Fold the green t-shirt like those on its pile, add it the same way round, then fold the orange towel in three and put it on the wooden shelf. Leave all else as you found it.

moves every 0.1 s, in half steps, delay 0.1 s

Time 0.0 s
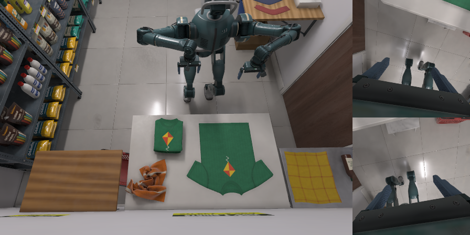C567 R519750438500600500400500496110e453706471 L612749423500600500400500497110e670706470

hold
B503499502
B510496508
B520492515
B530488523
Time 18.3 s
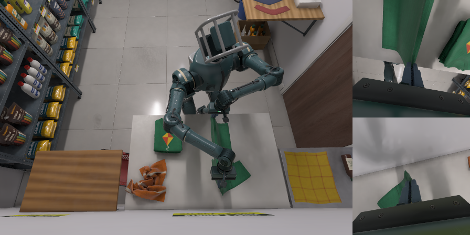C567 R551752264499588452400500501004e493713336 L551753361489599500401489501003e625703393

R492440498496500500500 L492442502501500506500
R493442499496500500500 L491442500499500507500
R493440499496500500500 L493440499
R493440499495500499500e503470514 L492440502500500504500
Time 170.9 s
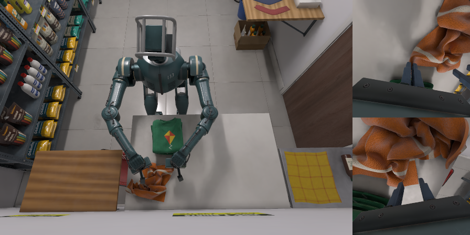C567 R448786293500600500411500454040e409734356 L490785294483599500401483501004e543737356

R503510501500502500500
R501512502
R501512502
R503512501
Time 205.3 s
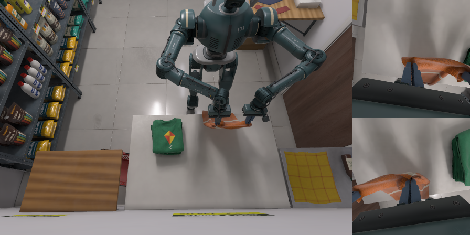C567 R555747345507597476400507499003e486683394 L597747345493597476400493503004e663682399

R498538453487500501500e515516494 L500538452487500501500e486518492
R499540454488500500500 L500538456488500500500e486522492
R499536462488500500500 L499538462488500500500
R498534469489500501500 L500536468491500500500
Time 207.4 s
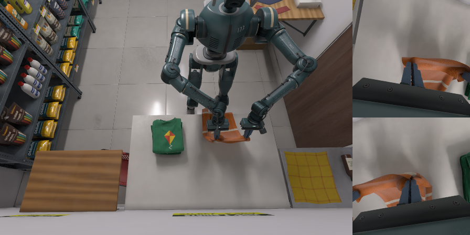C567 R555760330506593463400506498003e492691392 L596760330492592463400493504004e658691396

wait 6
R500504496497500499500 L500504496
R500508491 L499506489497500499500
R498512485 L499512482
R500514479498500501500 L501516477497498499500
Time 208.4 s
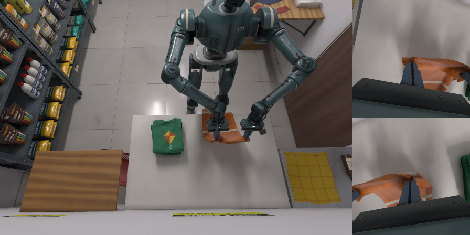C567 R555761329507592462400506498003e492692392 L596761329492592462400493504004e657691395

R499520478496500500500 L499520473
R499524478 L498522469496500500500
R500524475496502500500 L498522469
R500522472496502500500 L500522468496500500500
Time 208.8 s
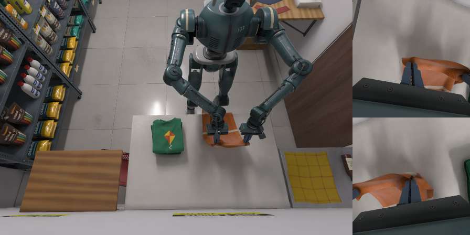C567 R555765324507591460400506497003e495695392 L596765323493592460400494503004e653694394

R500524475496500500500 L499524470495500499500
R500524475496500500500 L498524469495500499500
R498526476496500500500 L499526470496500500500
R498526476496500500500 L501526469496498500500
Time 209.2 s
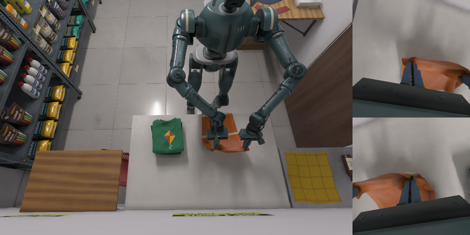C567 R555771319507590457400506498003e500699391 L596771316493590457400494504004e648699393

R501526477496500500500 L499526470496500500500
R501526477496500500500 L499524470495500499500
R499526478496500500500 L500526472495500499500
R499526478496500500500 L499526470496500500500
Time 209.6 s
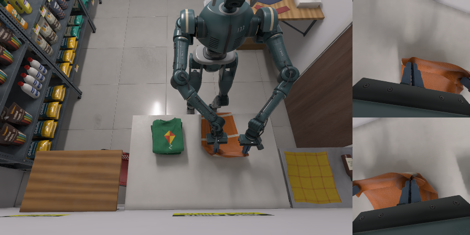C567 R555776313507589455400506498003e504704391 L596776309493589455400494503004e642704392

R499528478496500500500 L499528470496500500500
R500528479495500499500 L500528472496500500500
R499526482496500500500 L501526477496500500500
R499520482496500500500 L500522479
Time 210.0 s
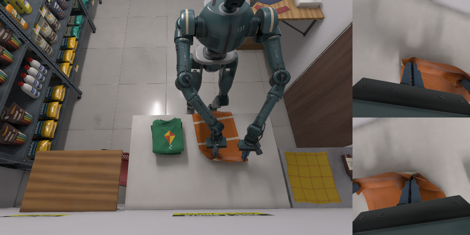C567 R555783308507587452400507497003e510709392 L596783303493587452400494504004e634710392

R500516488 L500516484497500499500
R498512492498502501500 L500510488
R500506496 L501504493
hold
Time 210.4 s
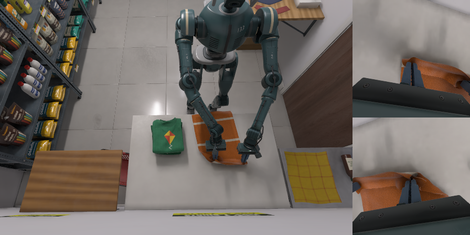C567 R555786305507586450400506497003e515713393 L596786299493587450400494504004e626713393

hold
hold
hold
R497494499502498499500 L500494504502498499500
R494486501504498500500 L496486509504496500500
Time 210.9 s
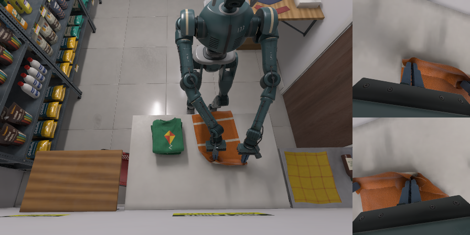C567 R555787305507586450400506498003e516713393 L596787299493587450400494504004e625714393

R491476505507498501500 L495476515507496501500
R488470507512496500500 L492468518510496501500
R487466510514494501500e484472493 L490466527513496499500e518466492
R485466513514494501500 L486466531516494500500
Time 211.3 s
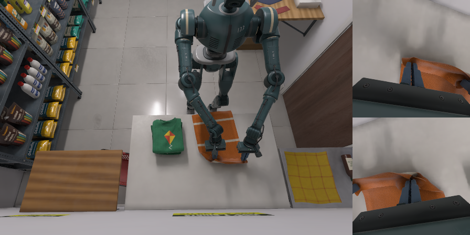C567 R554782306508589455400506495003e513710392 L594782302494589455400494501004e629710392

R484472516516494500500 L487472533516494500500
R485478518516494500500 L486478536514494501500
R484484521514496501500 L487484537514494501500
R485488527513496502500 L487488542514496501500
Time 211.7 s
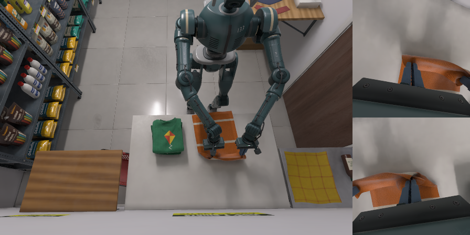C567 R550775309509594466401507491003e509705391 L591775310495593465400493496004e632704391

R487490533512496500500 L485490546512496500500
R486490536512496500500 L484492548512494500500
R486492536514496501500 L485494546513494499500
R487498537514496501500 L486496545514496501500e510488501
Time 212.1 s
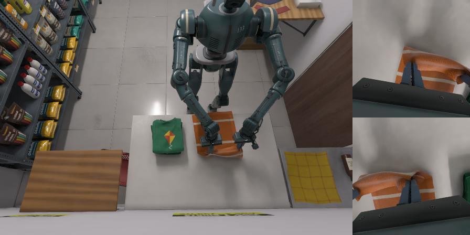C567 R547773316510596475401507489003e502703391 L588773319496596474401493492004e636701391

R489504536512496500500 L490502543513498502500e512490500
R490510535512498500500 L491510542513498502500
R492520534513498502500 L491522540512498500500
R492530534513498502500e491506505 L491530540512498500500
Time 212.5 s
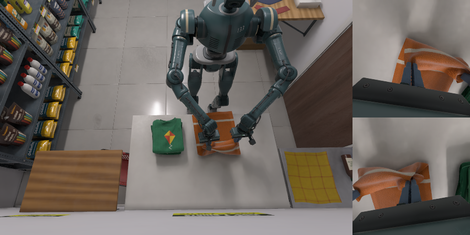C567 R544773324509598485401507487003e497703392 L585773329495598483401493489004e638700391

R494534533511498503500 L492534539512498500500
R494534533510498501500 L493534536510498501500
R494536533510498501500 L495536535510498501500
R493536532510500501500 L495534532510498501500
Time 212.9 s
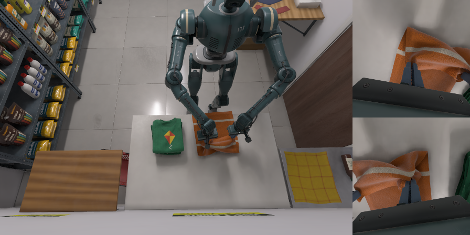C567 R543780332508599493401507486003e495705393 L583781337494599491401493487004e639704391

R495532528507500501500 L495532528508498502500
R495528524507500501500 L497528523505500501500
R496522516 L498522517504500500500
R499514510503500501500 L497516511
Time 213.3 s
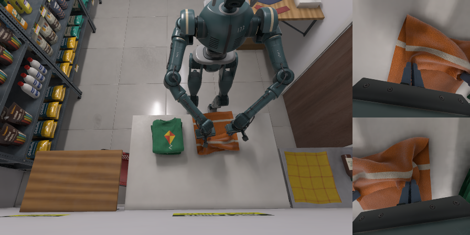C567 R541788338507600499401507486003e494709394 L582788344493600497401493486004e639708392

R499508507 L499508505
hold
hold
hold
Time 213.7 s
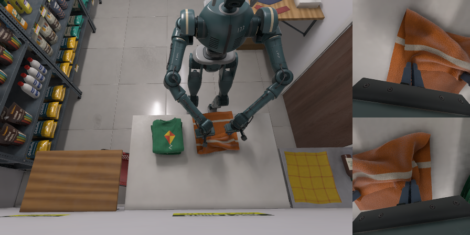C567 R541790340507600501401507486003e494710394 L581790345493600498401493486004e639709393

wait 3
L499500498
hold
L500500500
hold
hold
R500502500 L500502500
R500504500 L500504500
R500504500 L500504500
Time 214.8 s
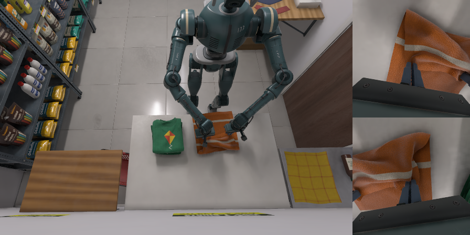C567 R541790340507600501401507486003e494710394 L581790345493600498401493486004e639709393

R500504500 L500504500
R500504500 L500504500
R500504500 L500504500
R500504500 L500504500
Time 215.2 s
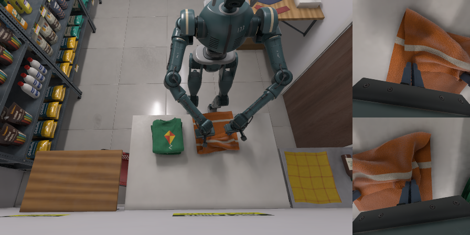C567 R541791340507600501401507486003e494710394 L581791345493600498401493486004e638710393

L500504500
hold
hold
hold
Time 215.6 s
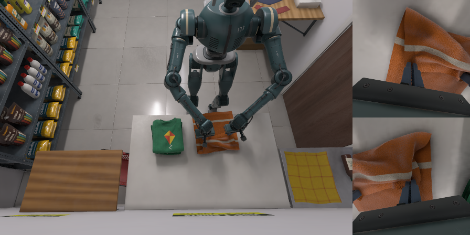C567 R541791340507600501401507486003e494710395 L581791345493600498401493486004e638710393

hold
R499502498 L500502500
R499504498 L500504500
R500504500 L500506500
hold
R500502500 L500504500
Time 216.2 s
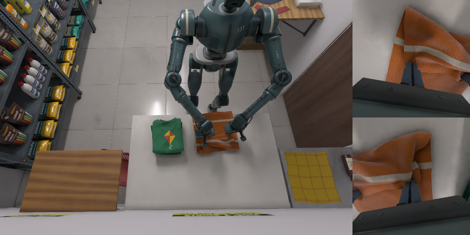C567 R541791339507600501401507486003e494711395 L581792345493600498401493486004e638711393

R500504500 L500504500
L500504500
L500504500
R500504500
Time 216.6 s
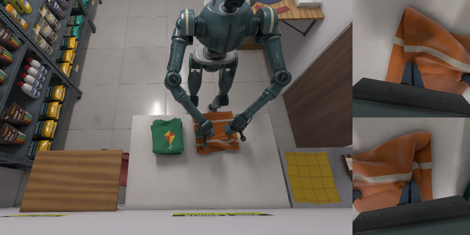C567 R541792339507600500401507486003e494711395 L581793345493600498401493486004e637711393

L502504499
hold
hold
R500502500500500500527 L502502499503500501526
R495502499 L504502500
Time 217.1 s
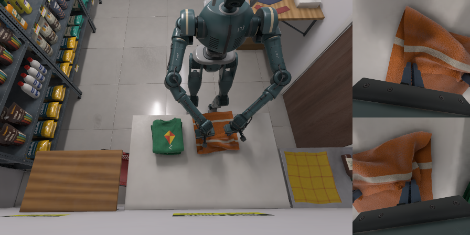C567 R541792339507600500401507486003e494711395 L581793345493600498401493486004e637711393

R490502499 L510504501
R487502498 L513502502
R487502498 L512502500
R485502497 L512502500
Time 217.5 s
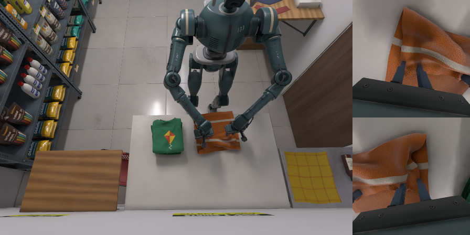C567 R540792339507600500401507486030e493711395 L583793345493600499401493486030e639711393

R483502498 L513502502
R483502498 L513502502
R486502499501500502497 L512504500
R485502497501500502496 L512504500
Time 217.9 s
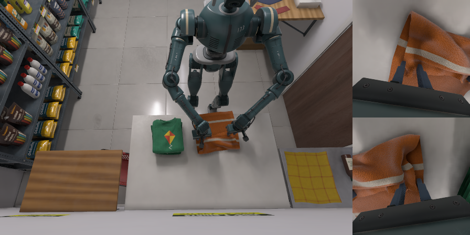C567 R537792339508600500401508486030e491711395 L585793346493600499401493486030e641711394

R487502498 L512504500
R492500498500500500503
R497500499 L503502501
hold
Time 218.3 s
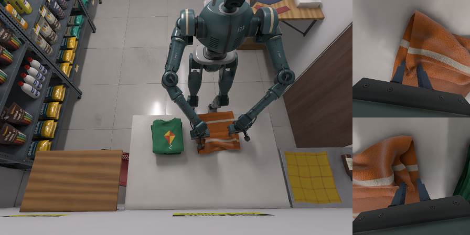C567 R534792338507600501401507486030e490711396 L587793346493600499401493486030e643711394

hold
hold
hold
hold
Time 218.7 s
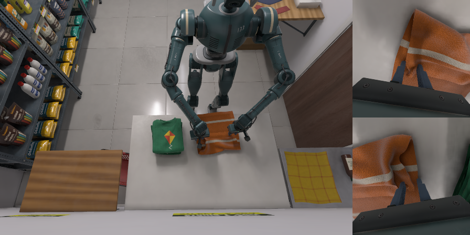C567 R534792338507600501401507486030e490711396 L587793346493600499401493486030e643711394

hold
hold
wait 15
R500502500 L500502500499500498500
R500506500499500503500 L501504502501500497500
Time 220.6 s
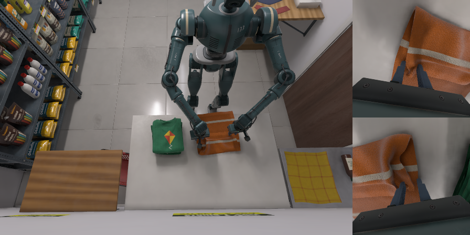C567 R534792338507600501401507486030e490711396 L587793346493600499401493486030e643711394

R500508500500500504500 L501504502500500496500
R500508500500500504500 L501502502501500495500
R498508501500500504500 L501502502501500495500
R497506499500500504500 L501504502501500495500
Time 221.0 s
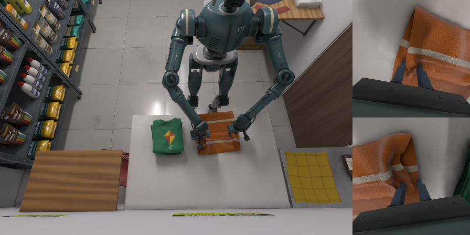C567 R534793338505600500401505486030e491711395 L587793346496600499401496486030e642711394

R496504500501500506500 L504504502501500495500
R494504501499500507500 L505504501501500495500
R491504500499500507500 L507502501501500495500
R488506500 L510502501501500495500
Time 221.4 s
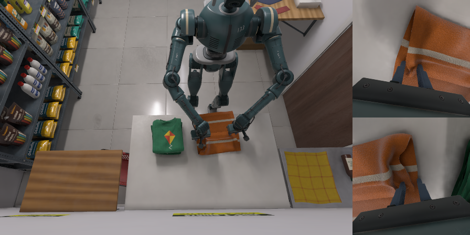C567 R534793338501600500401501486030e492711395 L588793346499600500401499486030e640711393

R486504499499502507500 L511502503501500495500
R483504498 L513502502501500493500
R483504498499500507500 L514502501501500493500
R480504497499500507500 L514502501501500495500
